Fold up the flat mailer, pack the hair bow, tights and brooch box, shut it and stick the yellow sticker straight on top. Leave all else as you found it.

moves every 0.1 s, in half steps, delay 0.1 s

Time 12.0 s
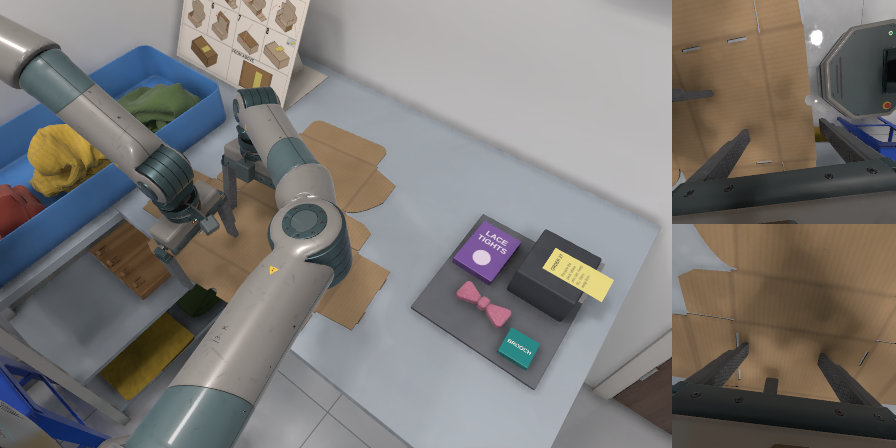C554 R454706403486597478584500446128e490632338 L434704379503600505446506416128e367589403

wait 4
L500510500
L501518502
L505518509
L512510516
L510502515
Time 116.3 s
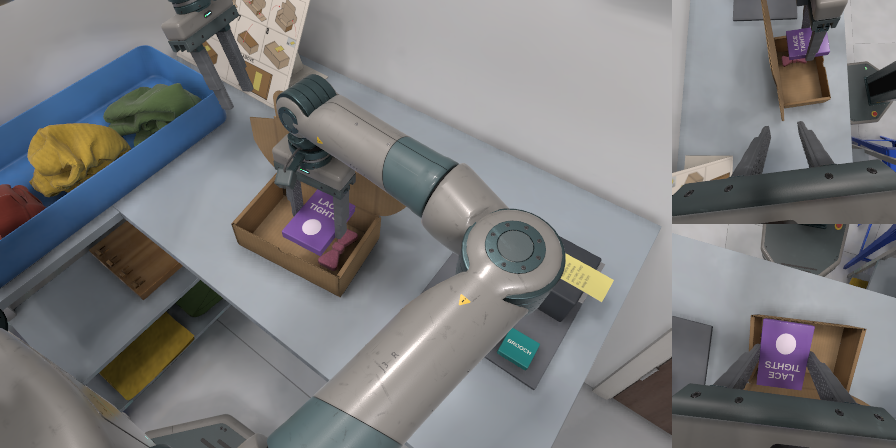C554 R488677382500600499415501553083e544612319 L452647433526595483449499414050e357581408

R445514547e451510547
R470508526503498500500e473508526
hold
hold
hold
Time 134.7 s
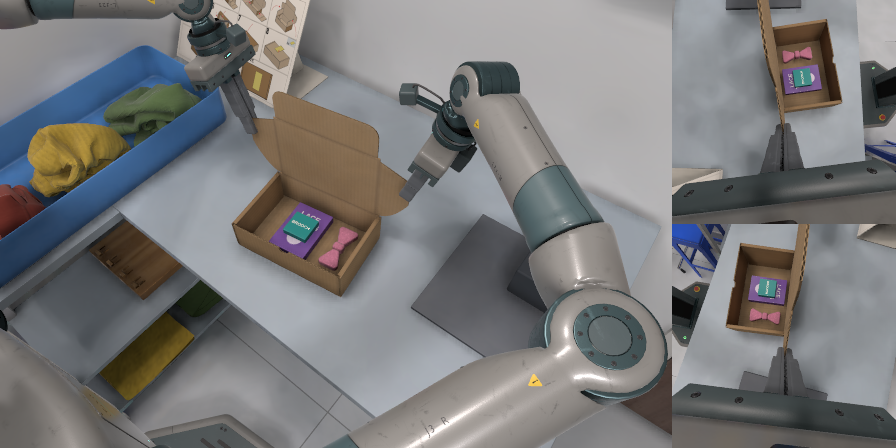C554 R529665387473595515554501584002e561611292 L457665430526595484451499413002e359587411

R467502465510574497500 L485502455509426492500e455458473
R463502469510580499500 L489502451506418492500
R459502474508582501500 L497502450503416492500
R458502478507582502500 L501504452502416493500
R456502483508584503500 L505504454502418493500e558404439
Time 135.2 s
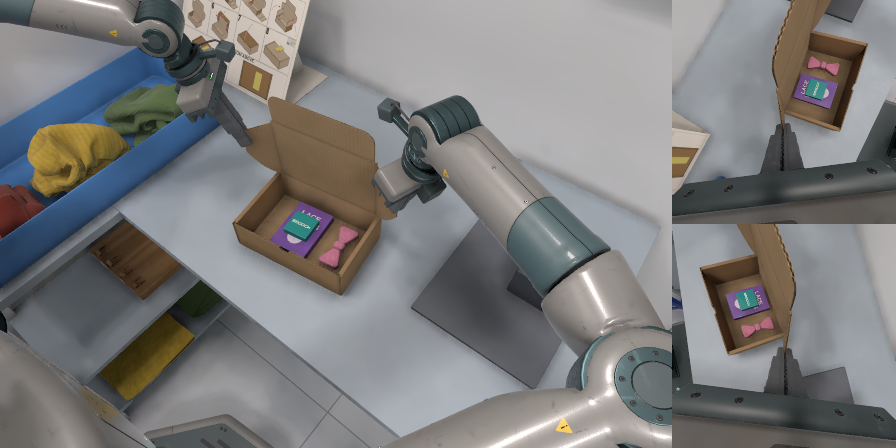C554 R523665380489594533588494546002e564604280 L454665421534594506502506400002e351576404

R455502488508582503500 L512504455501418492500e580402431
R455504494510582505500 L515504456501418492500
R455504497510582505500 L517504459499416490500
R454504502511584506500e458464568 L521504460501416489500
R456504504512580505500 L522506465502420487500e604464450
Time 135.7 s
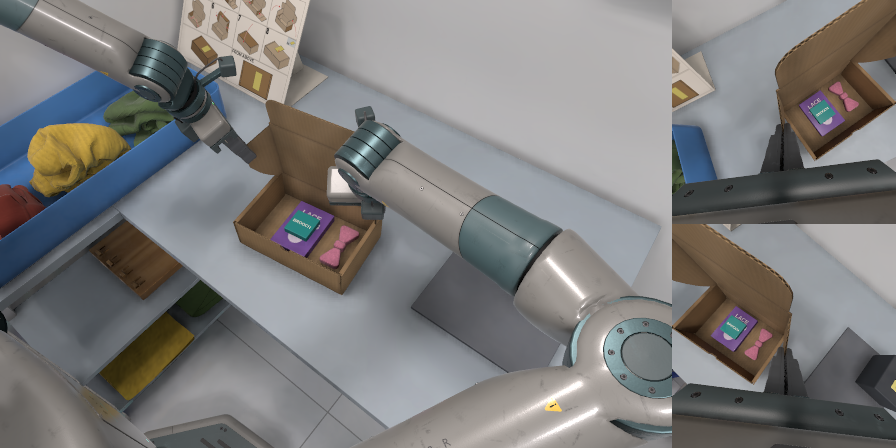C554 R514666378509591540599496486002e560597284 L456666412531591527559504420002e366556389

R463506503517564501500 L518508469507436486500e575492480
R473510499520544496500 L509512477511456485500e546516511
R486518502528524489500 L504520489521476482500e532528525
R497526505534510484500 L503526500530490480500e529548546
R510532518539504477500 L512532516536496477500e532572565
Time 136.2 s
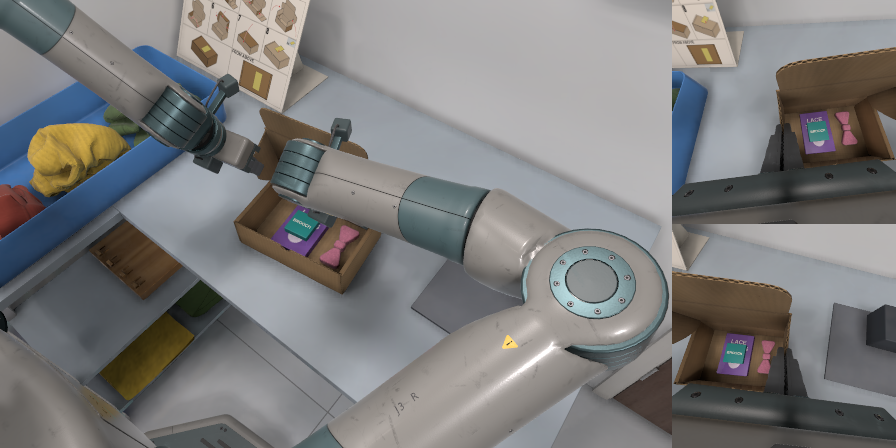C554 R507668378527586544584501446002e552592296 L460668407525585545588500452002e381552383

R519534531540500476500 L520536533539498477500e537594579
R525534544539500477500 L528536545537498476500e539610582
R528534547537500479500 L528536547534500478500e537618579
R527532543534500478500 L525534544534502481500e530620575
R523530536531498478500 L520532538531502484500e523620567
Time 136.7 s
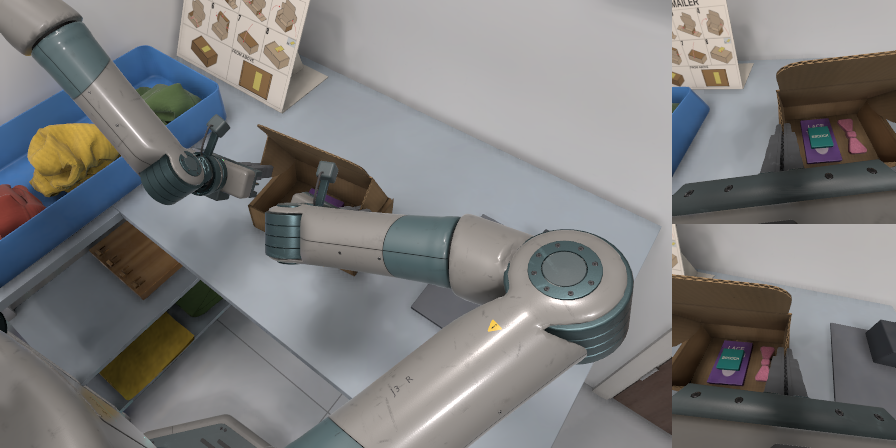C554 R511676385540565565584503446002e553601302 L464675413538565566588498453002e388571398

R515526524527496479500 L512530526528504486500e514612556
R509520511521496485500 L505524515523504490500e508598546
R503512503512498490500 L500516506e501564528
R500504500506498495500
L497502500502500499500
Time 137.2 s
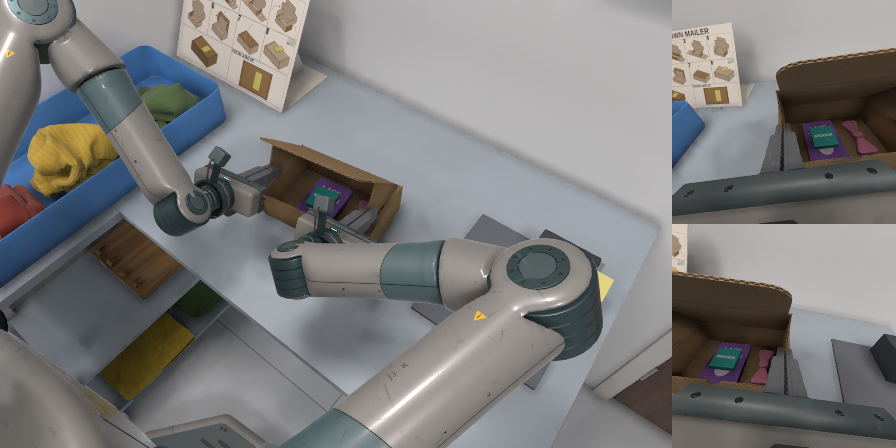C554 R515681390546546576585502448002e553612307 L467681419545546576587499450002e391592409

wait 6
R497498500
hold
hold
L499500498500500500540
L499500498500500500540
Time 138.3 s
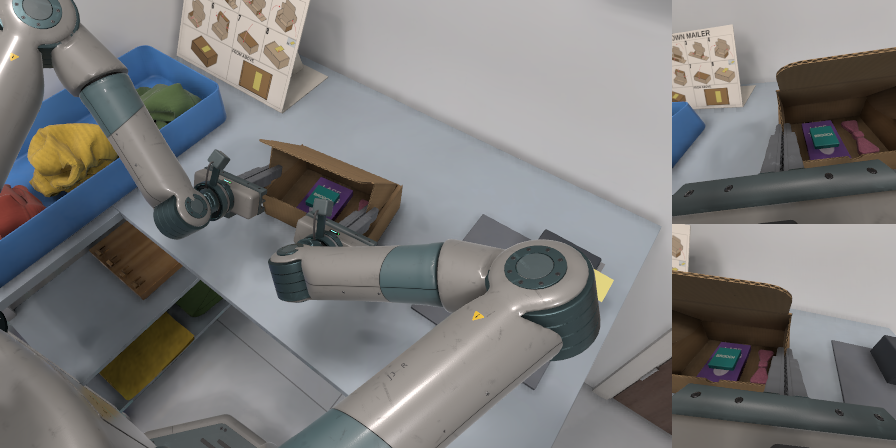C554 R515682390546546576585501448002e553613307 L467681419545545577587499450002e391593410

L499500498500500500540
L499498498500500500517
hold
hold
L493492492e493504504
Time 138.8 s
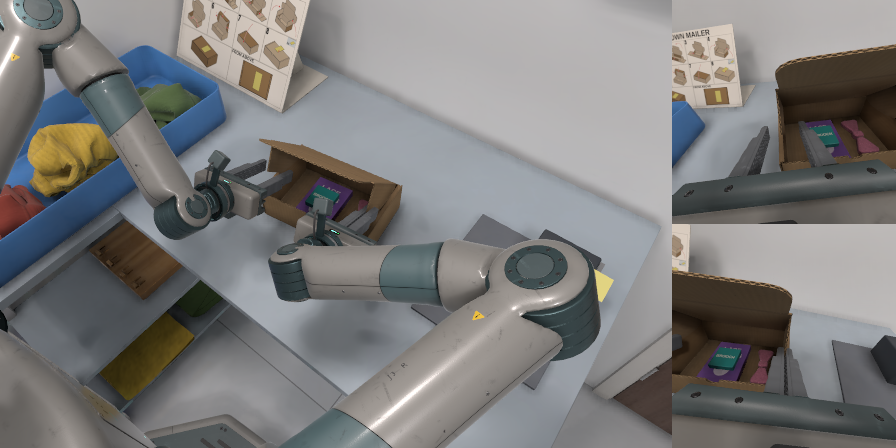C554 R515682390546546576586501448002e553613307 L467682419545546577587499450055e391594410

L477476464e482514510
L465464441
L469468445
L475480474498500501500
L467490510489500509500e427502516
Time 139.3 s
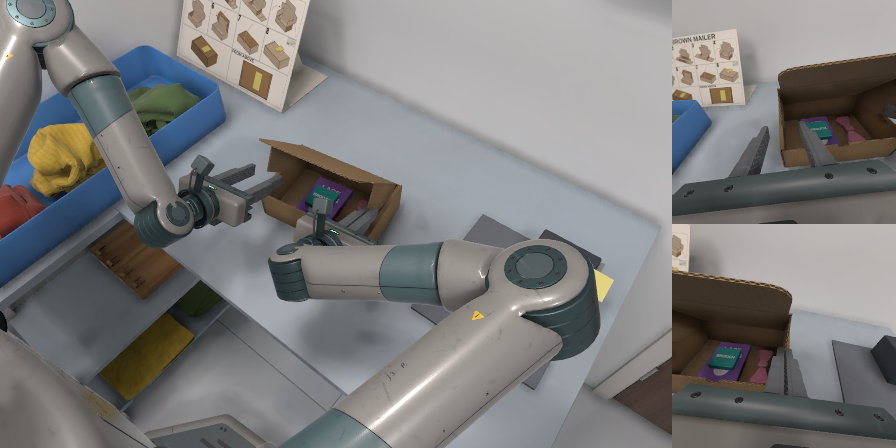C554 R515681390546546576586501448002e553613307 L462677411545546577586498450055e389594411

L445486534479502518500e361494519
L430472550474510531500e310482513
L432452553476522539500e310452487
L460432545485538547500e352426464
L489416536498550552500e407408448
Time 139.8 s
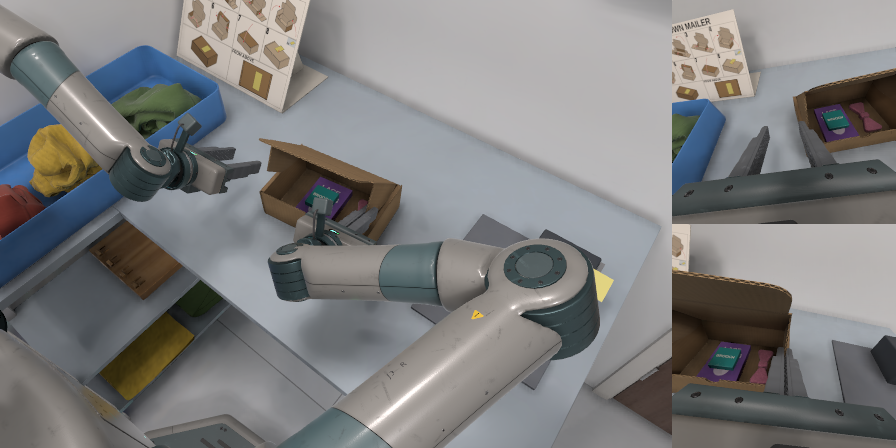C554 R515681391546546576586501448002e553613307 L451672419539564566582508444055e363591412

L508408530504556554500e452404441
L513404531510558555500e479410442
L513404531510558555500
L514406528511558556500
L526416517513558555500e526468481
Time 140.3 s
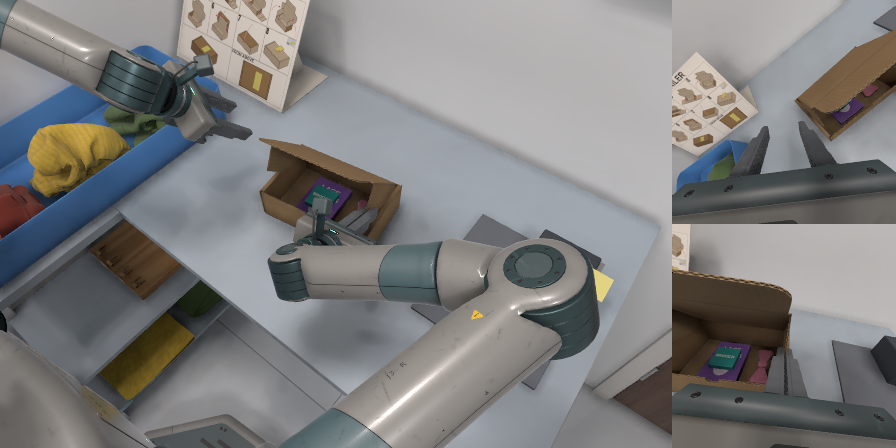C554 R515682391546546576586501448002e553613307 L452653427535577553544537418055e349571401

L545430501515560551500
L576456472518562548500
L603478448521564543500
L621490432524564540500e635474479
L622496427523560536500e634480474
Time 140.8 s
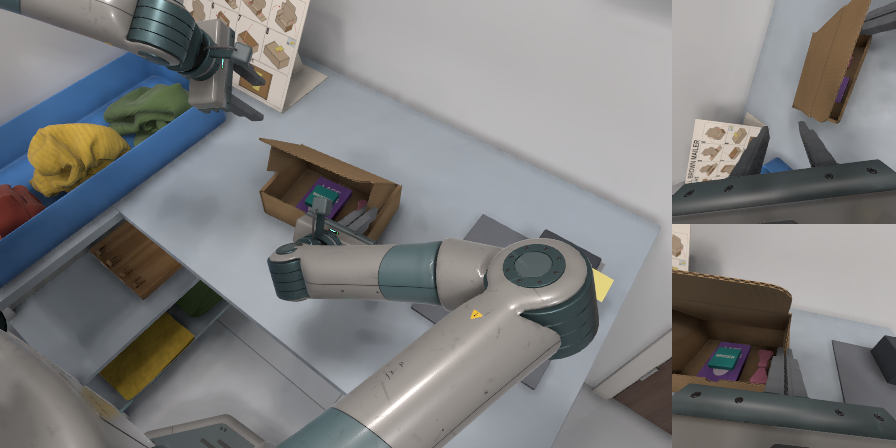C554 R514681391546546576586501448002e553613307 L466642423529582549489554416055e361564396

L603506427518546527500e620484471
L582516427513532518500
L558524432507518508500
L537528439503508503500
L514534451
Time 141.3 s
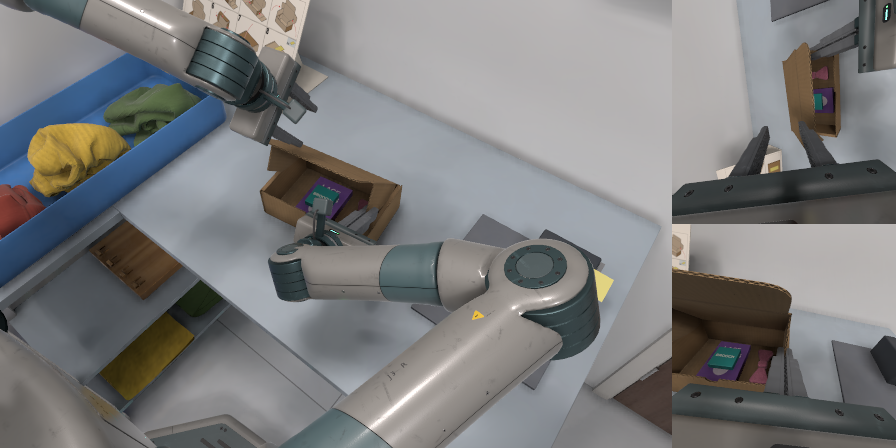C554 R515682390546546576586501448002e553613308 L485644409529582550458557430055e386561390

L496540461
L488546471
L487552479e517514507
L492556488
L496558495
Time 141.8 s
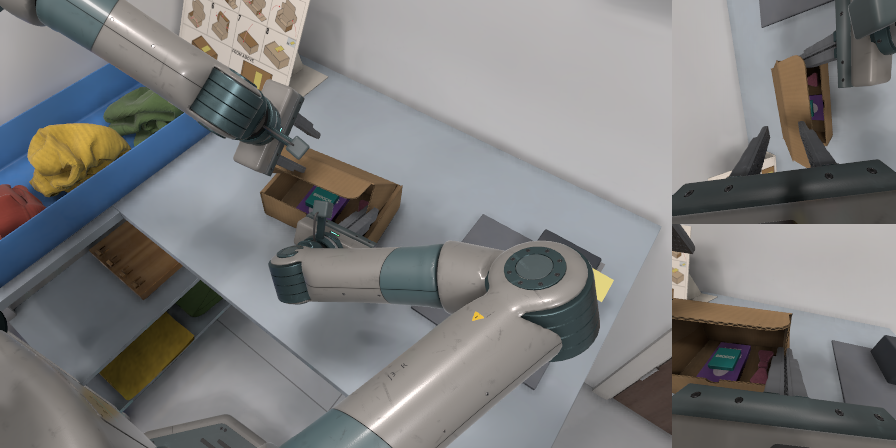C554 R515682390546545577586501448002e553614307 L485653402529582550458558430054e391562390

L501556504
L503550510
L504532507
L501518504
hold
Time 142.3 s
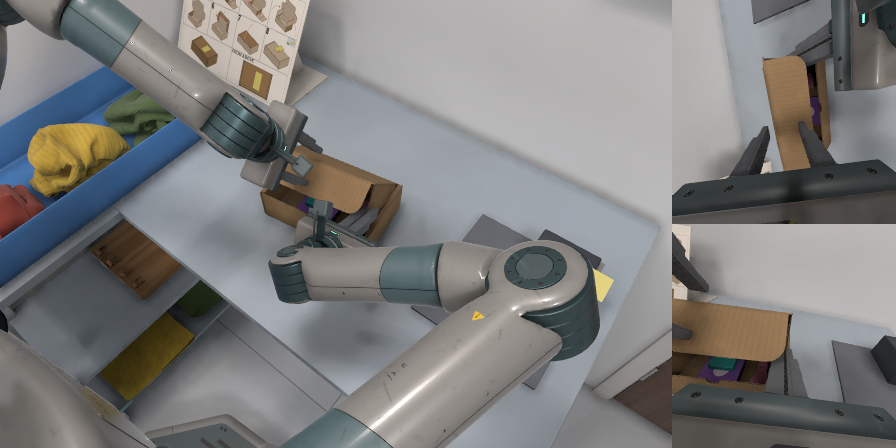C554 R515682391546545577586501448002e553613307 L486662403529582550458558430054e395566392

hold
R499498498498500501540
R499498498498500501540
R499498498498500501540
R497498500500500500526
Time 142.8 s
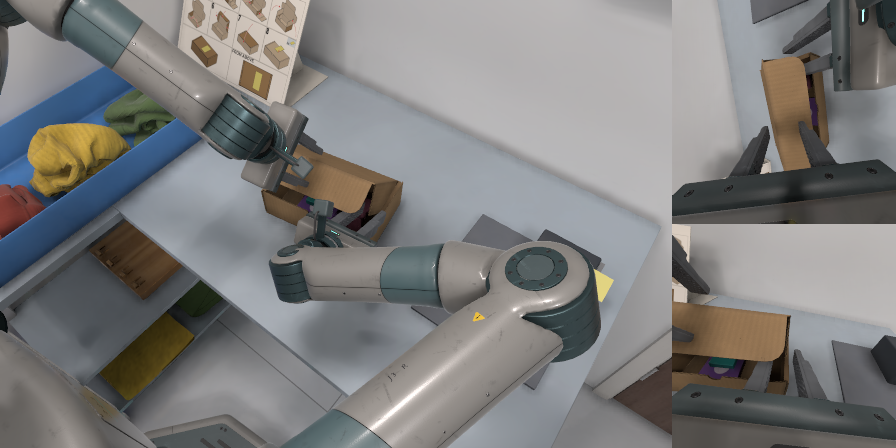C554 R515681390545545577586502448042e553613307 L486663403529582549458557430054e395567393

hold
hold
R497498497
R486486478
R468468448e491480502
R463462439
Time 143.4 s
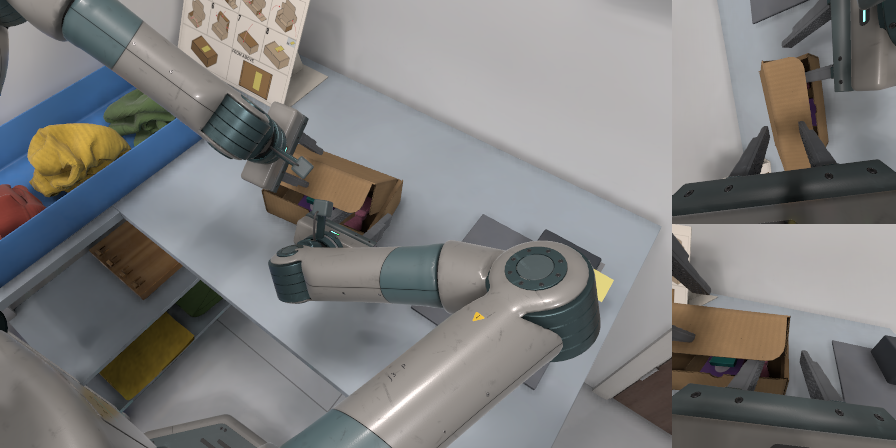C554 R514681390545545577586502448060e553613307 L486663403529582549458557430054e395567393

R473472457
R505488472490502503500
R540492473481502509500
R574494473468500517500e554452382
R599496483460498527500e558446355
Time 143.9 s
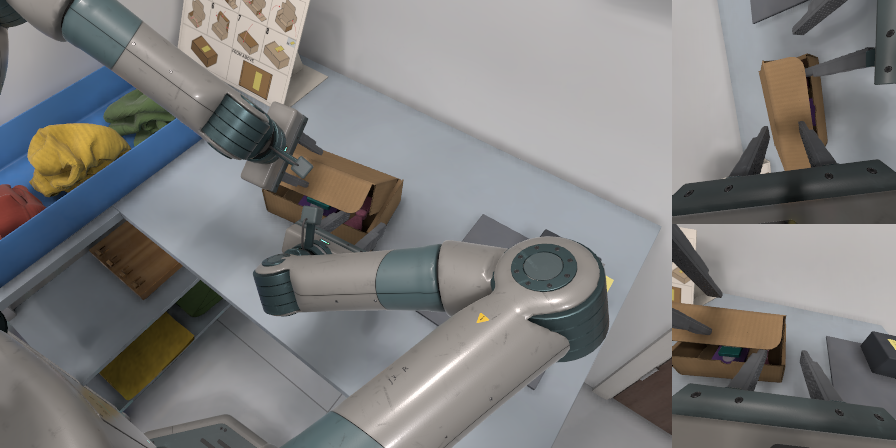C554 R512677381545549575585501448061e554608304 L486663403529582549458557430054e395567393

R604504516456494535500e542454374
R595514558459494541500e523472425
R585520590464492541500e503492485
R581524607467494542500
R576522606470494539500
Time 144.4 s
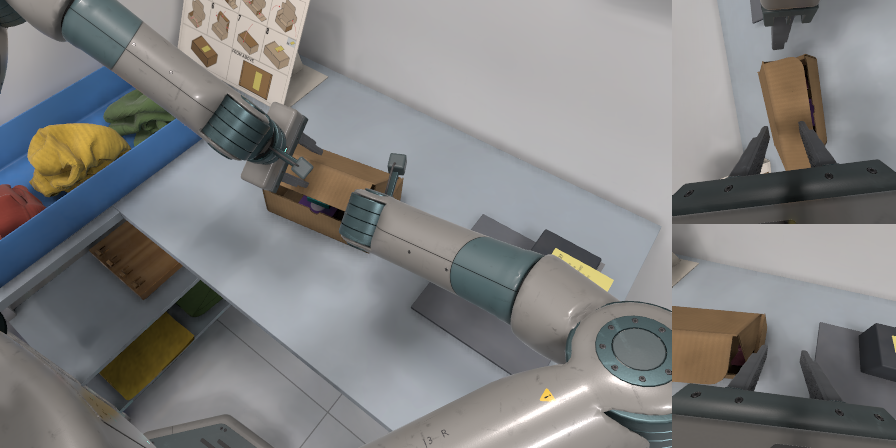C554 R533679386528578556586506450060e562600283 L486663403529582549458557430055e395567393

R572520599472494535500
R564518590475494532500
R554520578477496528500
R543518568478496524500
R536518564481496521500
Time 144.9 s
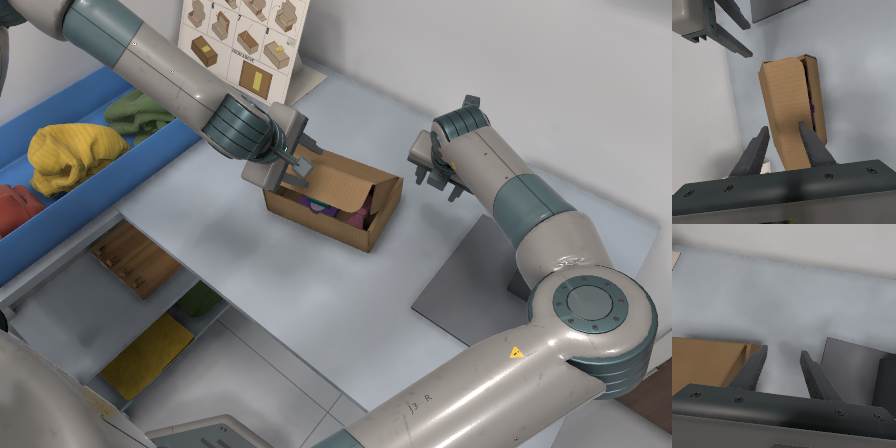C554 R549683407503592539585518451060e557607297 L486663403529582549458557430055e395567393

R511520567484496519500
R470528579486498515500
R424534587489498509500
R391538588
R379538580496500501500
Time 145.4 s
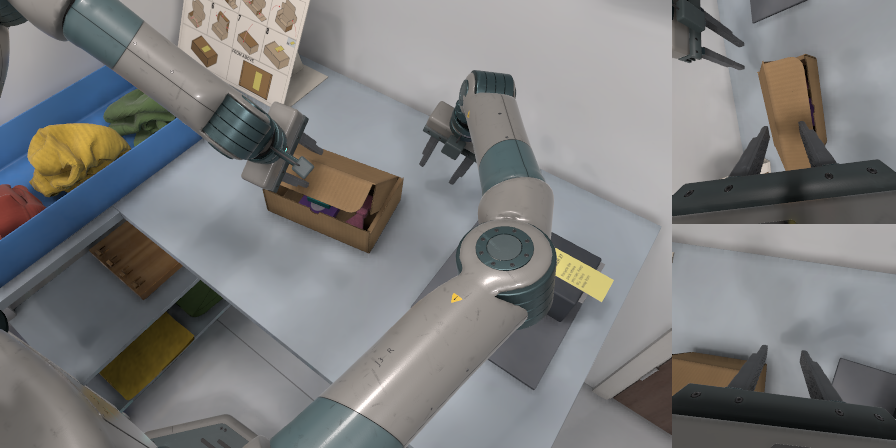C554 R549688423488595528583525450060e544618320 L486663403529582549458557430055e395567393

R380534575
R388530560498500501500
R395526543497498503500
R408520519491498505500
R421516497488496508500
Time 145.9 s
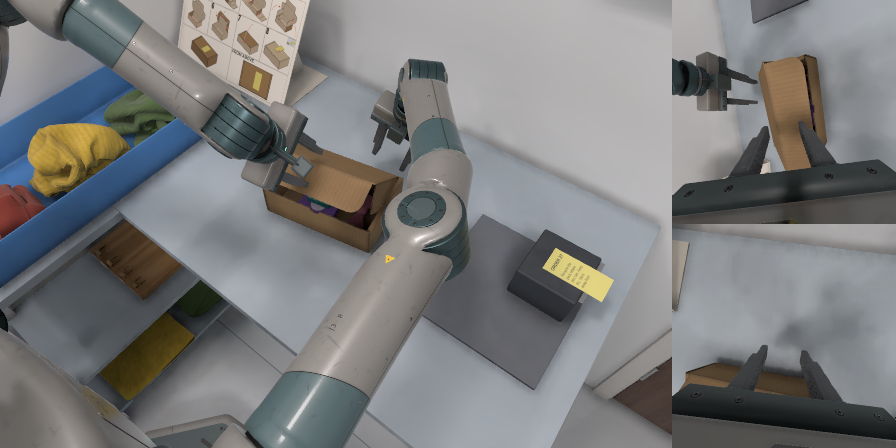C554 R525695439487596525583525450060e526624337 L486663403529582549458557430054e395567393

R443508486490496506500
R467502486
hold
R496498495
hold
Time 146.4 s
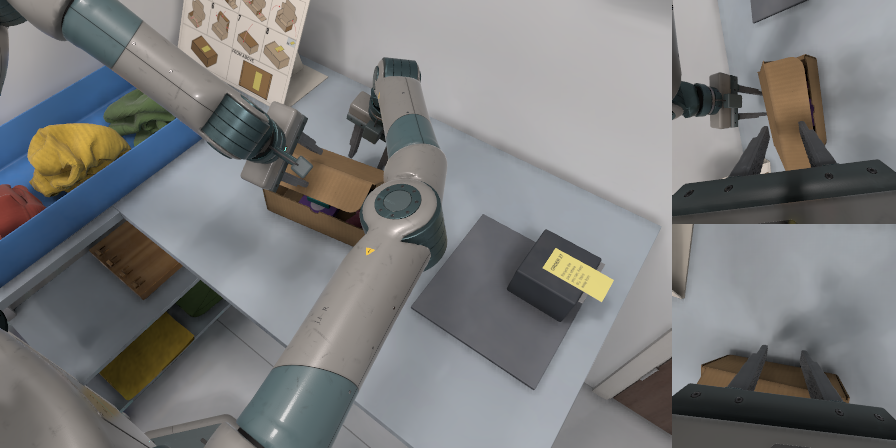C554 R513698438483597519583524450060e521625340 L486663403529582549458557430054e395567393

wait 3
R499498496
hold
hold
R499498496
hold
hold
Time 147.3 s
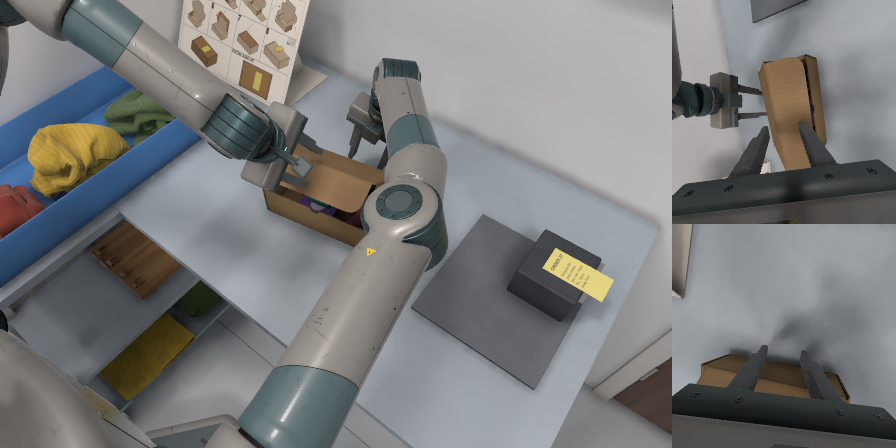C554 R513698438483597519583525450060e521625340 L486663403529582549458557430054e395567393

R481498484494494502500
R465498475491488505500 L499502498
R465498475491488505500 L498512501500496500500
L498524504500490500500
L501534510
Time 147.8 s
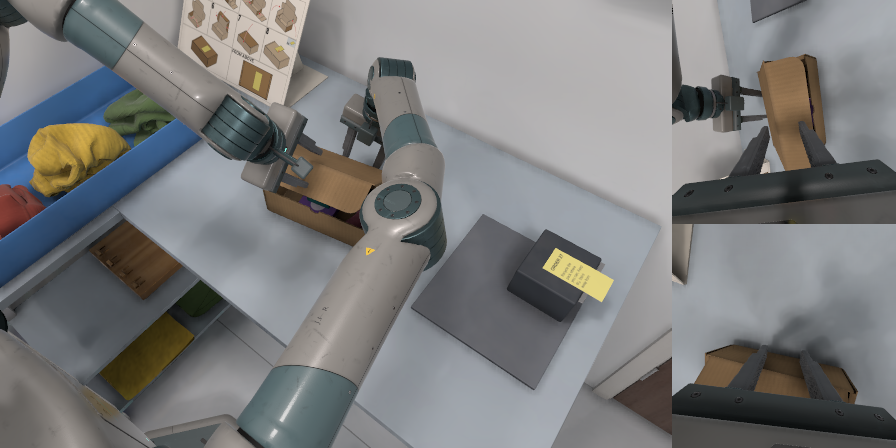C554 R509698435480597514585524454060e521625340 L486664403529582549459557429055e395567393

L505538512e526524509
L506538513e520526511
L507536515e520526511
L509536516
L510534518
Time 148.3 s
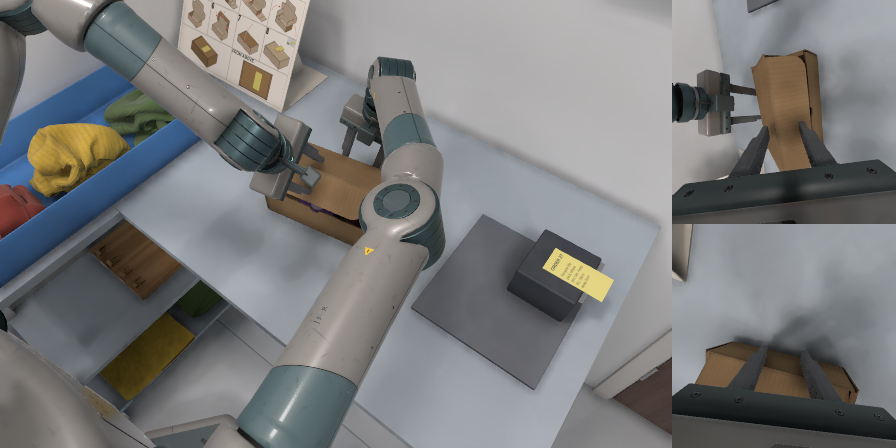C554 R509698435479597513586524454060e520625340 L487672406527582550461557428055e400571394

L509530516
L508526512
L505524509
L501526502
L496526493498500501500
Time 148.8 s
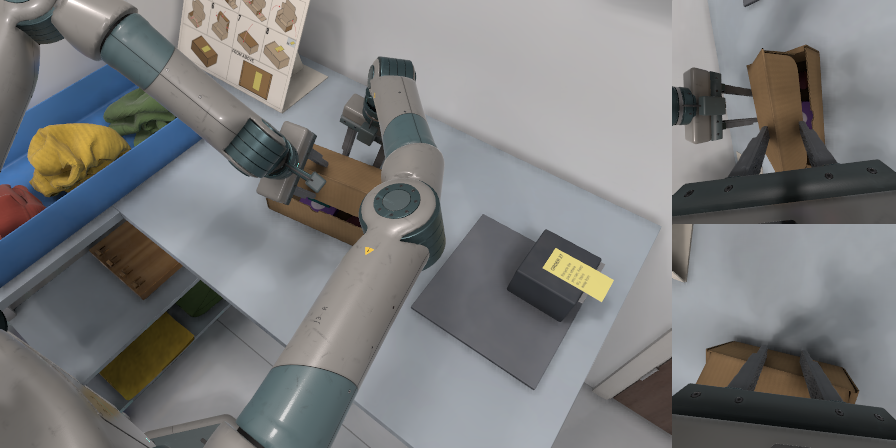C554 R509698435479597513585524454060e520625340 L488678408527582550461557428055e402575396

L493520485493500504500
L491514484482500510500
L493510485474500512500e489512512
L494506490478500511500
hold
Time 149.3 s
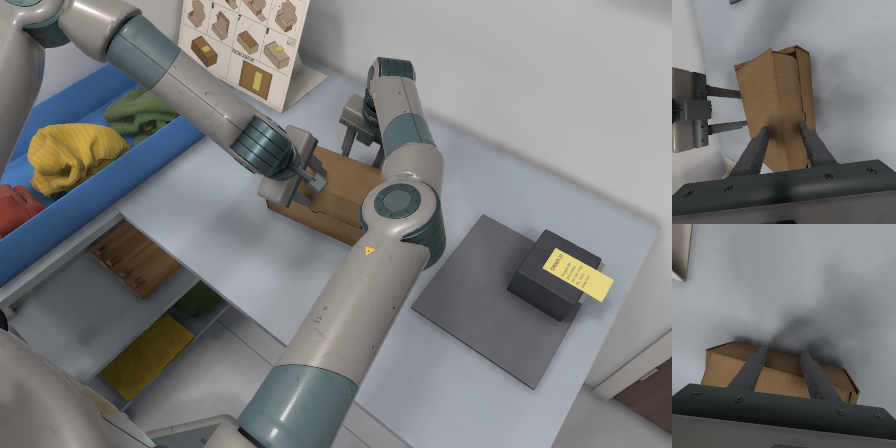C554 R509698435479597513585524454060e520625340 L487681406522588542458548423055e402578398

hold
hold
hold
L496508495485502507500
L493516492472504514500
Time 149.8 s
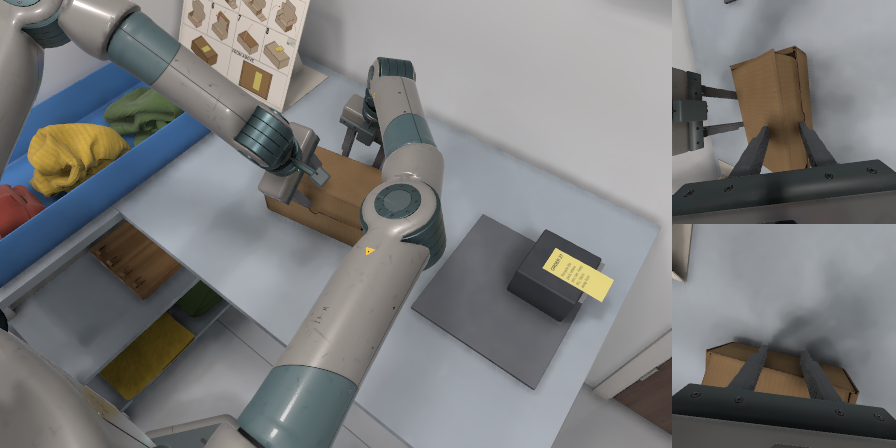C554 R509698435479597513585524454060e521625340 L486682406521590539457544421055e402578398

L492526491462504520500
L492532491463502521500
L493532492472500516500
L498530494484500509500
L497526497493500504500
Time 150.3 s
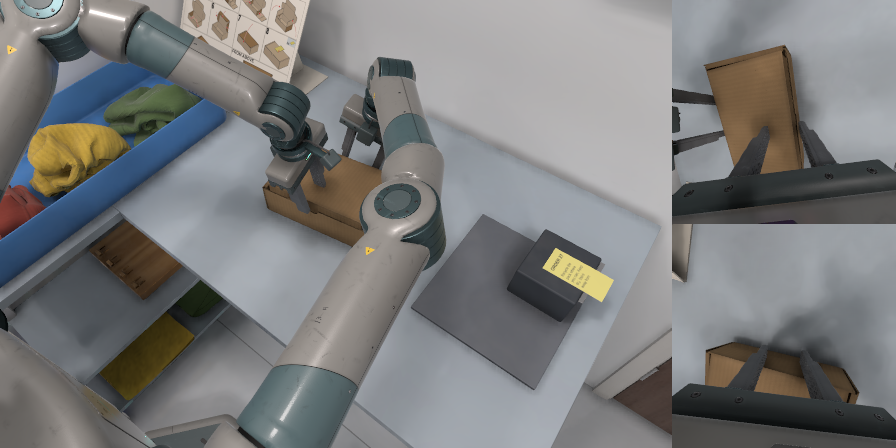C554 R509698435479597513585524454060e521625340 L485687404509598517452520415055e401586403

R500492497 L497522497
R513470500502502499500 L499514498
R530440501505504496500
R553410488506506495500 L499504498
R575396470505504493500 L499498498
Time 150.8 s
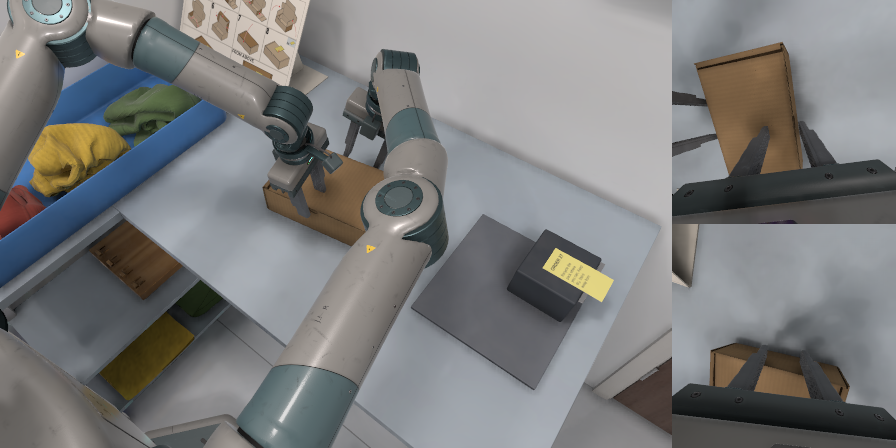C554 R512692435481597515585524453060e521623340 L485690404509598516452518414055e402589404

R592388450501504492500e543430458 L499464498
R601390437501500489500 L498426501
R609400424503488485500 L504412520493500498500
R613414416507474478500 L508428540485500495500
R611442415511458472500 L515446564478502493500
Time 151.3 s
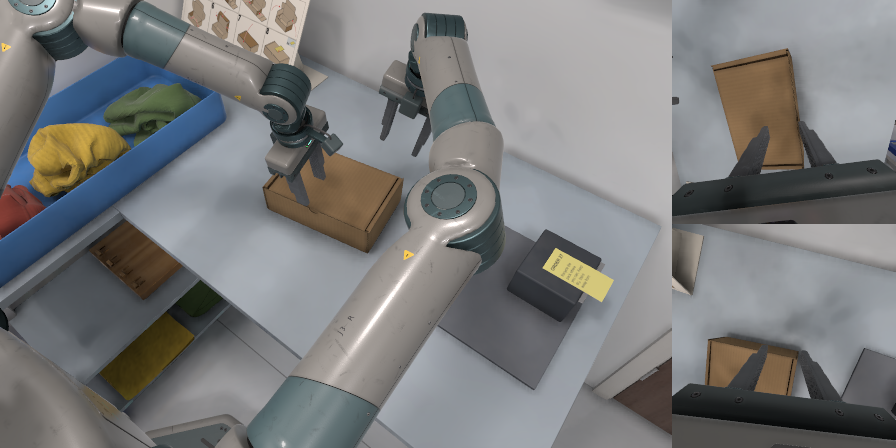C554 R532670424489598517588518455060e532608329 L486680406509599514452516414055e400586403

R603468417514446467500 L518452577475502490500e481542527
R594486422515438466500 L517452578475502490500e490540522
R585492424517436464500 L515454569478502490500
R582494427517434464500 L511460556479502491500
R581498428517434464500 L509468545483500493500
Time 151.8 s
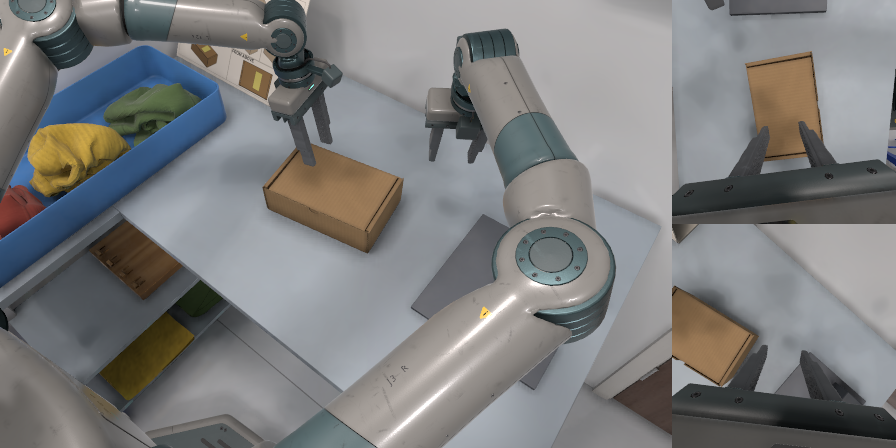C554 R554664407504596527600498495060e550601306 L489670421516599496451504413055e395592408

R581498428517434464500 L506480529490500495500
R579498429517434464500e554518388
R578496428517434464500
R576496429517434464500
R576498429517436464500
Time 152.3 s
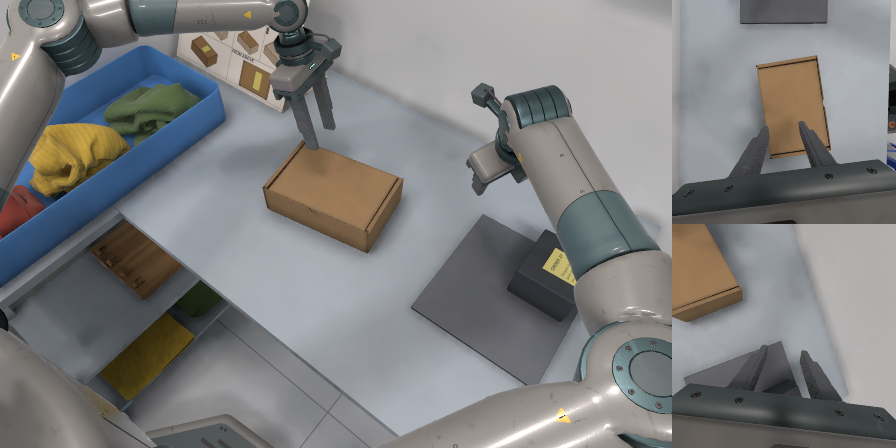C554 R571664392512589543586469541060e564603280 L491667426518598490451500413055e396596409

R575500430517436464500
R575504430517434464500
R573506429517434464500
R573512429517434464500
R572512430517434464500
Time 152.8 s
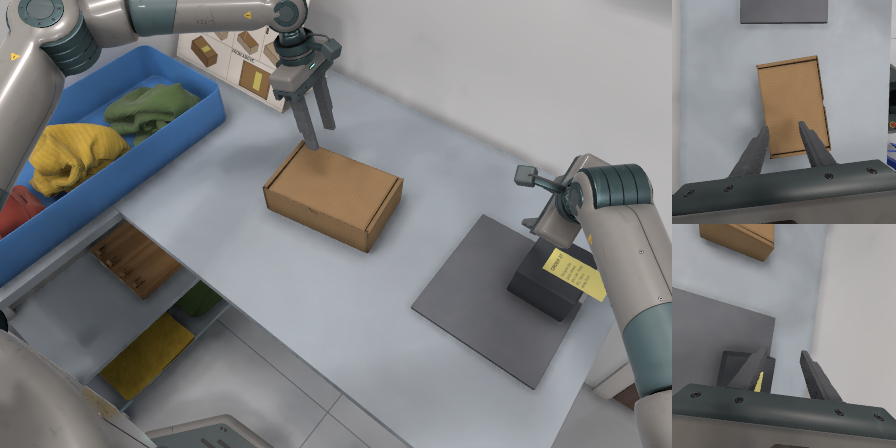C554 R588665377509580559547444568060e571613255 L491667426518598490451500413055e396596409

R572516430517436464500
R569516430517436464500
R568518428518436463500e500562445
R568516428518434463500e501570465
R569518427518434463500e500570482 Le508508501
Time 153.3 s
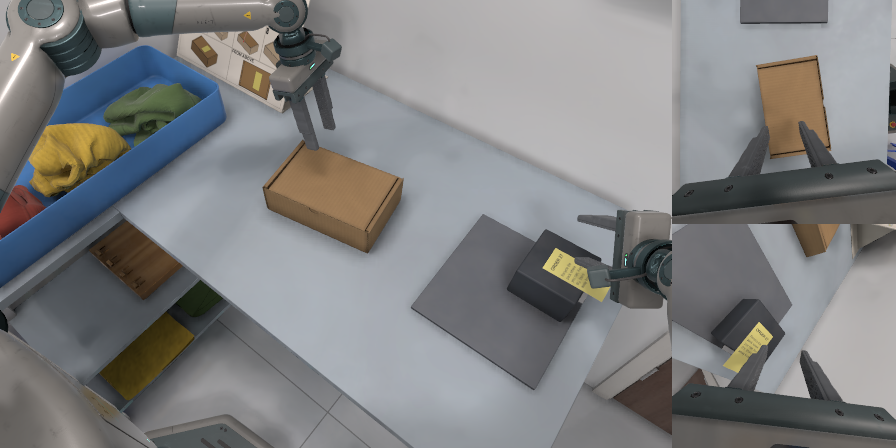C554 R603669363497571571496429571060e572625237 L491667426518598490451500413055e396596409

R566518430517436464500
R551514443513450473500
R531508463510466481500
R516502478505480488500
R508502485502486490500
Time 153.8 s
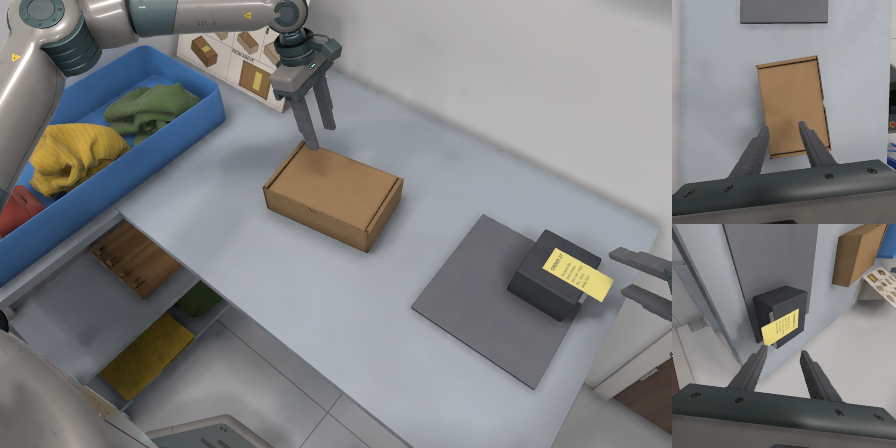C554 R615672350483565574458427554060e572635235 L491667426518598490451500413055e396596410

R510500487502488493500
R506498489503488492500e502516517
R508498491503486492500e501538528
R510502487503488492500e501558531
R511504485e498556528
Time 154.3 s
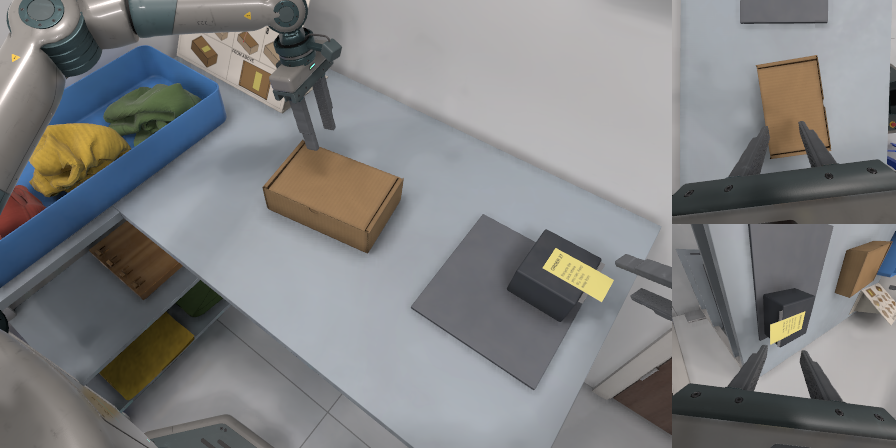C554 R617672348480564574448429547060e572638237 L491667426518598490451500413055e396597410

hold
R500500494
hold
hold
hold
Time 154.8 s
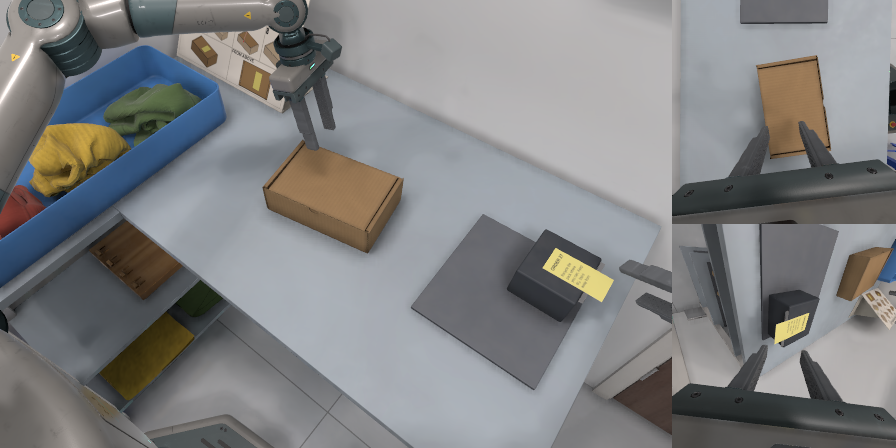C554 R619674346479564574446429546060e571645239 L491667426518598490451500413055e396596410

hold
R497496500
R496494501
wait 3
R491518505500500500485
R485538510e499528511
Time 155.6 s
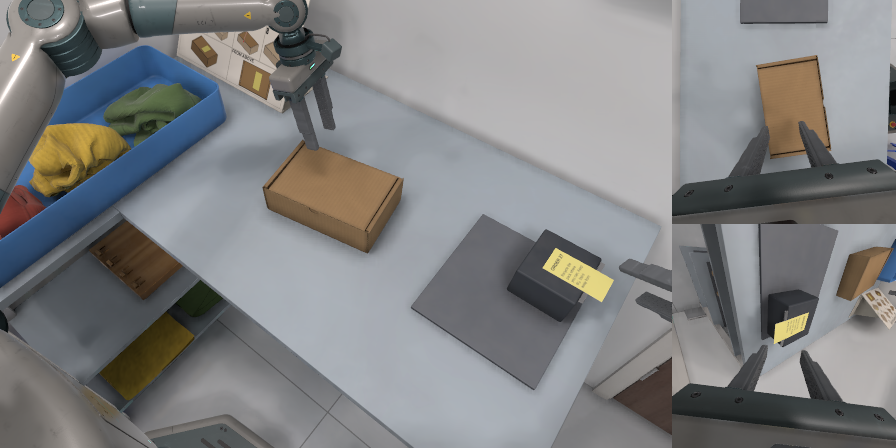C554 R619673347479564574446429546060e571645239 L491667426518598490451500413055e396596410

R477552517500498500500e496540514
R474550522e496532511
R468532525e498524510
R468514525e498514507
R475500517e498508504
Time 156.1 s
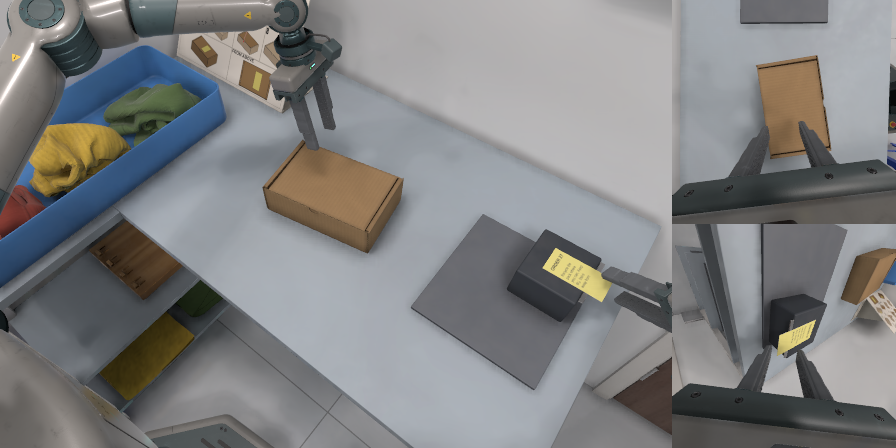C554 R615683350478564574446429546045e571650239 L491667426518598490451500413055e396596410

hold
hold
hold
R497498500500500500460
R497498500500500500460
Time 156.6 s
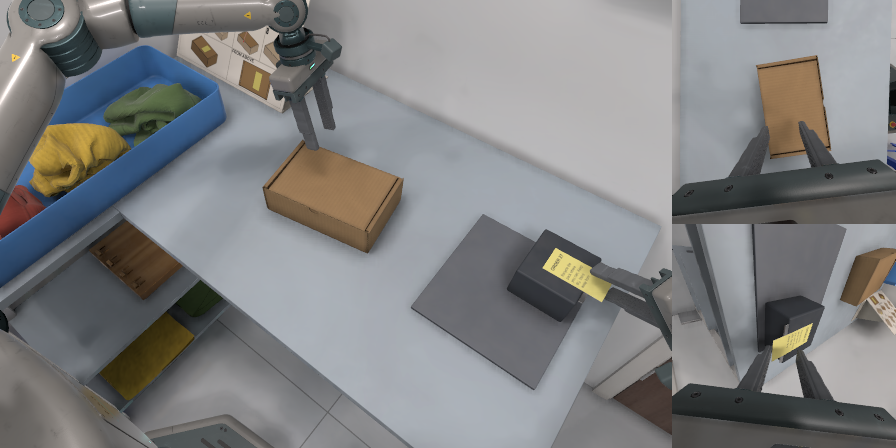C554 R612683352478564574446429546045e571651239 L491667426518598490451500413055e396596410

R496496501500500500460
R487498509500498500489
hold
hold
hold
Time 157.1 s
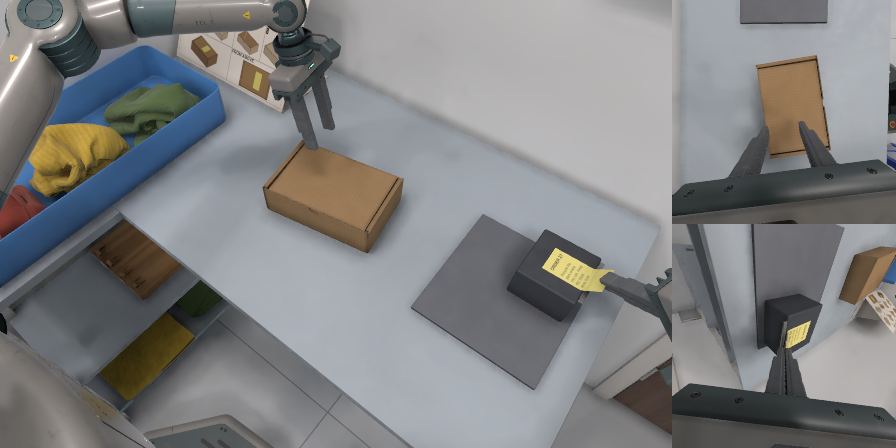C554 R613681352479563574446429545000e571650239 L490667426518598490451500413055e396597410

hold
R490510506
R488492508
R485470507497498500500
R478446514
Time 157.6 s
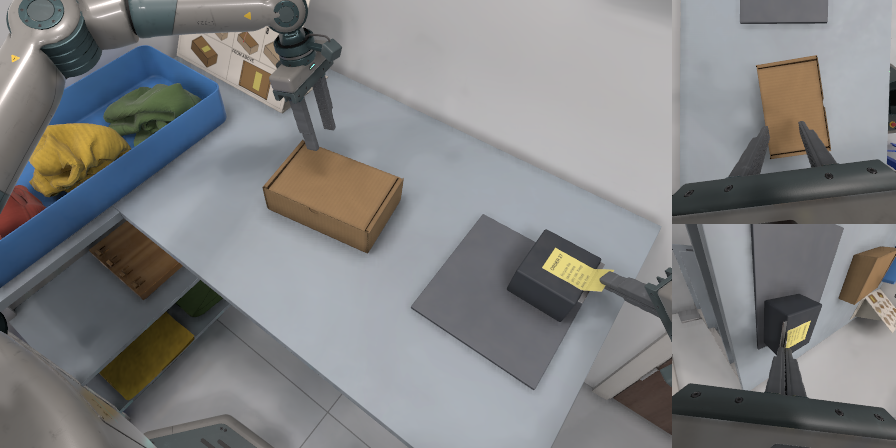C554 R613681352479564574446429546000e571650239 L491667426518598490451500413055e396597410

R473426518
R470418520
R469416522
R463412524500504500500
R457414527500508500500
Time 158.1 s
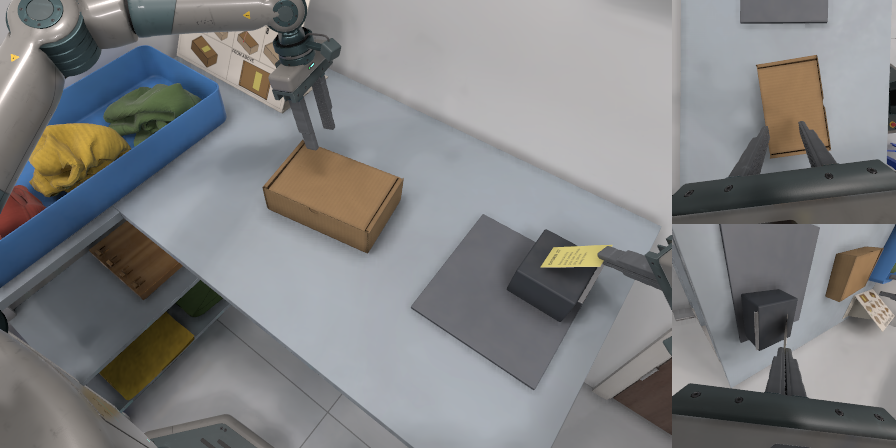C554 R607666356478564574446429546000e571646241 L491667426518598490451500413055e396596410

R429432534500520500500
R402456545500532500500
R378476555503542500500
R365486558503548500500
R362494561504548502500
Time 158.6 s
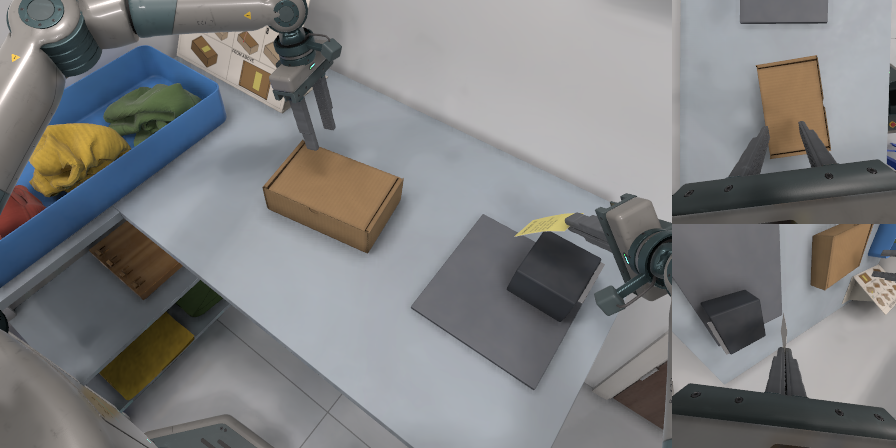C554 R590655365494565576456430556000e572642238 L491667426518598490451500413055e396596410

R361500562505548503500
R359504563508548503500
R359506563511550504500
R359508563514552504500
R359514563517552504500
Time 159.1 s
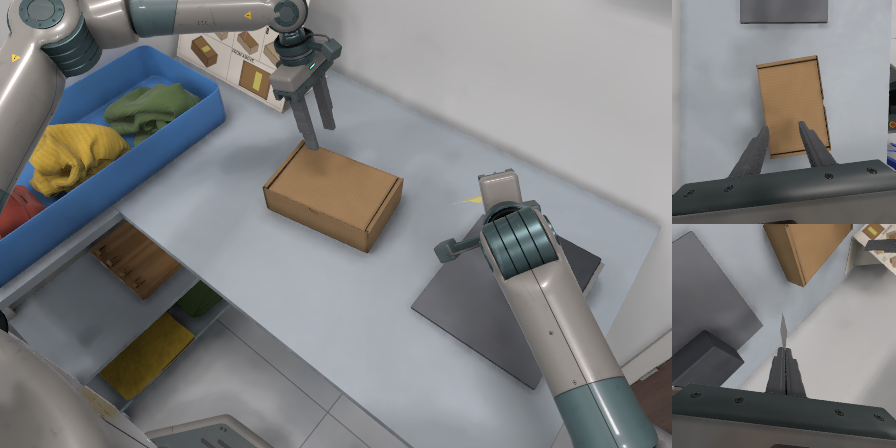C554 R561656378521562576479427565000e572643249 L491667426518598490451500413055e396597410

R359520563518552503500
R361524562523552502500
R359528560524552500500e419536710
R360532558526550499500e405498706
R373530549523544496500e406462682
